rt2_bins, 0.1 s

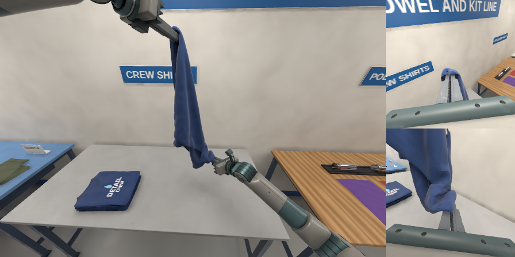R 729 -56 1126, 75 50 -43, 56 -83 0, 4. L 724 119 1725, 82 -47 -33, -50 -87 0, 4. Base. Head 4 30. Camera 147 7 1672, 86 6 -50, 7 -100 0

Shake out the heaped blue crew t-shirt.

0 128 117 141 126 131 127 255 130 137 121 130 132 128 255 128 128 128 128 128
